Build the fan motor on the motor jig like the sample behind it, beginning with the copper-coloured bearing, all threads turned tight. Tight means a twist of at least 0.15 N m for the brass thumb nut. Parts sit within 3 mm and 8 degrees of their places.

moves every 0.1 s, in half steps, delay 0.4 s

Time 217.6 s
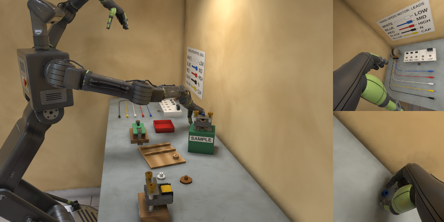C519 R539626582503600502592497539012t515528625i515567626m507544575r490540566l478539559e470565511 L430501615500600500428500430096t515512623i521394624m504394625r487393622l472396602e354484637

Rt500507499i501493499
Rt501506498i501494498m500500499r500500499
Rt501509497i502492497m500500497r500500497l501500498
Ri501492497
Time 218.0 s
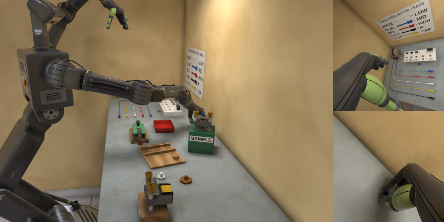C519 R539626582503600502592497539003t515533625i516560626m507544575r490540566l478539559e470565511 L430501615500600500428500430096t515512623i521394624m504394625r487393622l472396602e354485637

Rm500500497r500500497l501500497
R498498499m500500497r500500497
hold
R496492498i501493498m500500497r500500497l500500498
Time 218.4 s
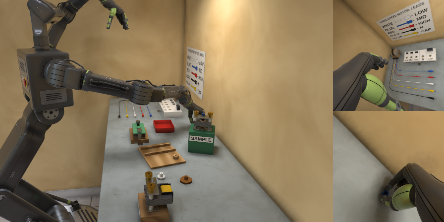C519 R539626582503600502592497539001t515534625i516558626m507544573r490540565l479539558e470565511 L430501615500600500428500430096t515512623i521394624m504394625r487393622l472396602e354485637

R488464489
R475432475m500500497r500501498l500501498
R453426449e506466414
R432438424500498500500e498468392
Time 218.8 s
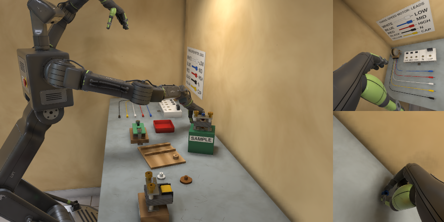C519 R539626582503600502592497539001t515535625i516558626m507544570r490540562l479539556e470565511 L430501615500600500428500430096t515512623i521394624m504394625r487393622l472396602e354485637

R421456411m500500498r499501499l500501499e488474386
R420466405499498502500
R422476405
R423478403499498502500
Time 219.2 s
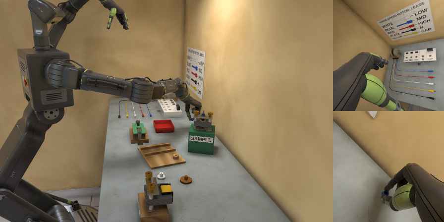C519 R533614575504600502592496539001t515535625i516558626m507544567r491541559l479540554e471560500 L430501615500600500428499430096t515512623i521394624m504394625r487393622l472396602e354485637

R426482402499496502500
R428482399
R430482395
R434482393499498502500
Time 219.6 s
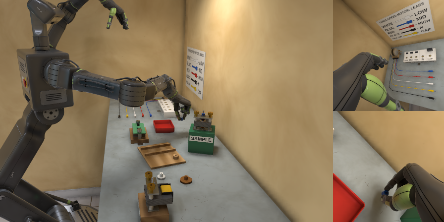C519 R517607554504600502592496540001t515535625i516558626m507544565r490541559l478541553e466555474 L430501615500600500428499430096t515512623i521394624m504394625r487393622l472396602e354485637

R440484394499496502500
R445484389
R450482388e384464425
R455482386502498501500e376468439
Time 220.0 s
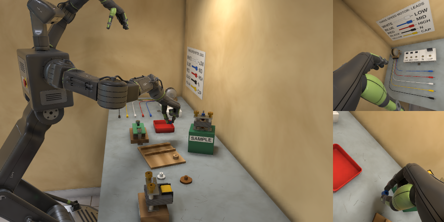C519 R502604532504600502591496541001t515535625i516558626m507544565r490541559l478541553e453551452 L430501615500600500428499430096t515512623i521394624m504394625r487393622l472396602e354485637

R463482386502496501500e376470452
R468484384
R475482384500498500500
R482482380e406480489
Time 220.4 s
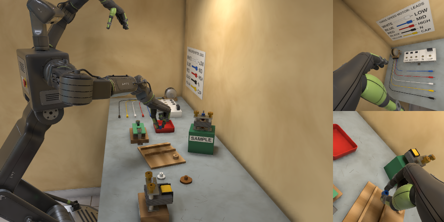C519 R491601508504600502590496543001t515535625i516558626m507544565r490541559l478541553e431543434 L430501615500600500428499430096t515512623i521394624m504394625r487393622l472396602e354485637

R489482380499496502500e422494493
R492484382e436508496
R496484379498496499500e453520499
R500482381e469526499
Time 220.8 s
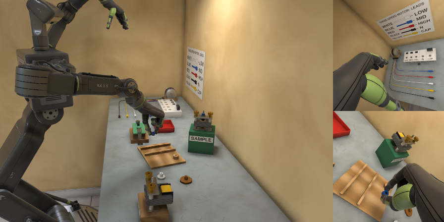C519 R485597483503600502589496544001t515535625i516558626m507544565r490541559l478541553e405536426 L430501615500600500428500430096t515512623i521394624m504394625r487393622l472396602e354485637

R504482381t499507498r500501499e483532498
R508484381500498500500e504530497
R511486381
R513488381497496501500
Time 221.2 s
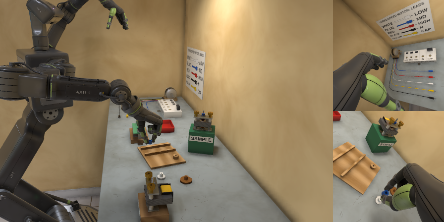C519 R484594456503600502589496546001t515535625i516558626m507544565r490541559l478541553e390537425 L430501615500600500428500430096t515512623i521394624m504394625r487393622l472396602e354485637

R516488383
R518492393
R511506422498500499500
R507518454t501507498
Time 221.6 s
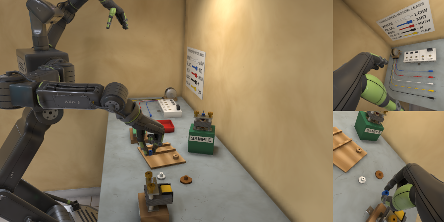C519 R486591430503600503588496547001t514535625i516558626m507544565r490542558l478541553e390543425 L430501615500600500428500430096t515512623i521394624m504394625r487393622l472396602e354485637

R502514480
hold
hold
hold
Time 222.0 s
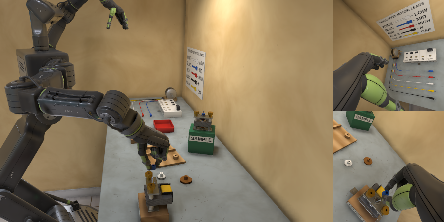C519 R489592410503600503587496548001t514535625i516558626m507544565r490542558l478541553e399546425 L430501615500600500428500430096t515512623i521394624m504394625r487393622l472396602e354485637

hold
hold
R501498503
R503498504
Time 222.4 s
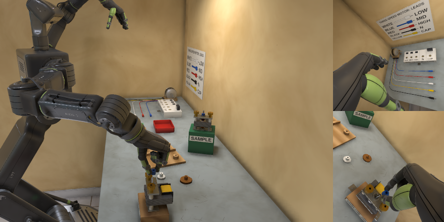C519 R489593408503600502587496548001t514535625i516558626m507544565r490542558l478541553e400547425 L430501615500600500428500430096t515512623i521394624m504394625r487393622l472396602e353485637

hold
hold
hold
R495500504
R494502506
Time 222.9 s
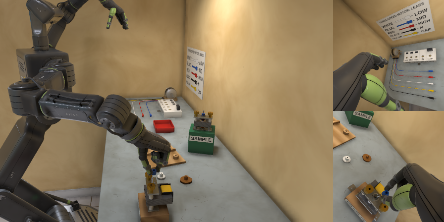C519 R489593408503600502588497548001t514535625i516558626m507544565r490542558l478541553e401547425 L430501615500600500428500430096t515512623i521394624m504394625r487393622l472396602e354485637

R495506504t502508498
R498508504
R499508502
R499508502
R499508502
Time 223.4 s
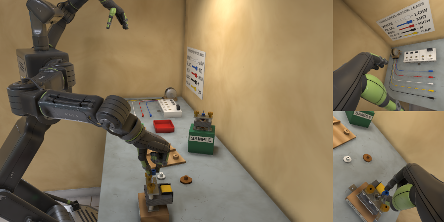C519 R489594409503600502588497548001t514535625i516558626m507544565r490542558l478541553e400547425 L430501615500600500428500430096t515512623i521394624m504394625r487393622l472396602e354485637

R499508502
hold
R498500504
hold
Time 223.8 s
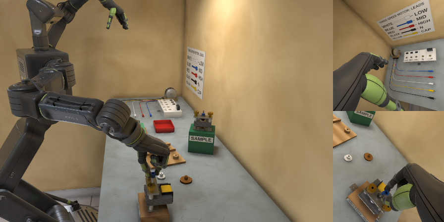C519 R489597409503600502588497548001t515535625i516558626m507544565r490542558l478541553e400548425 L430501615500600500428500430096t515512623i521394624m504394625r487393622l472396602e354485637

hold
R499508502
R497520501
R497520501
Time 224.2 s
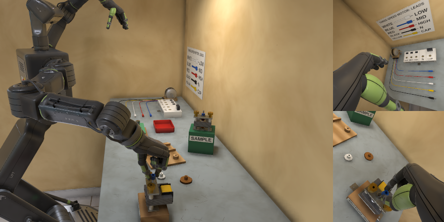C519 R489598409503600502588497548001t515535625i516558626m507544565r490542558l478541553e400549425 L430501615500600500428500430096t515512623i521394624m504394625r487393622l472396602e354485637

R499514502
R499508502
R499506502
R499502502
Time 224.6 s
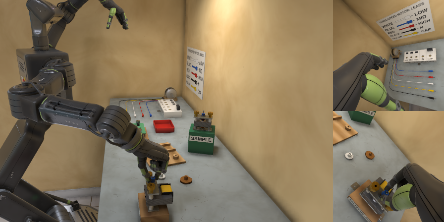C519 R488601409503600502588497548001t515535625i516558626m507544565r490542558l478541553e400550425 L430501615500600500428500430096t515512623i521394624m504394625r487393622l472396602e354485637

hold
hold
R499500502t500504499i501496499
Rt500499500i500499500
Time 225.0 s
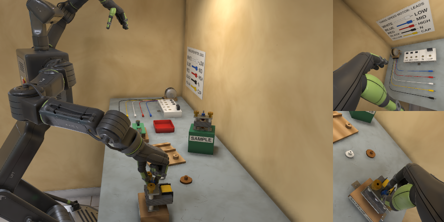C519 R489603409503600502588496548001t515535625i516558626m507544565r490542558l478541553e400551425 L430501615500600500428500430096t515512623i521394624m504394625r487393622l472396602e354485637

Rt500498500i500502500
Rt500496500i499504500
Rt500492499i499509499m500500502r500500502l500500502
Rt500492499i499510499m500501504l500500503
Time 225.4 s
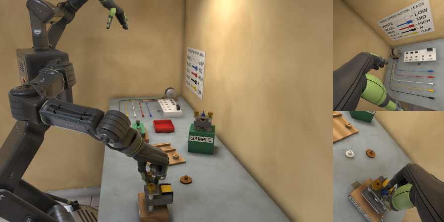C519 R488603409503600502588496548002t515534625i516559626m507544565r490542558l478541553e400551425 L430501615500600500428500430096t515512623i521394624m504394625r487393622l472396602e354485637

Rt500495499m500500504r500497504l500498505
Rt500499500i500501500m499500504r500498504l501498503
R497478505l501499503
R493446508m500500502r500500502
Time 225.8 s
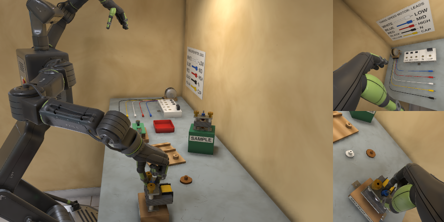C519 R488603409503600502588497548010t515529624i515564625m507544566r490542559l478541554e400551425 L430501615500600500428500430096t515512623i521394624m504394625r487393622l472396602e354485637

R478424522t500501500m500500502r500500502l500500502
R459422541m500500502r500500502
R445428554i500499500m500500502r500500502
R441434557m500500502
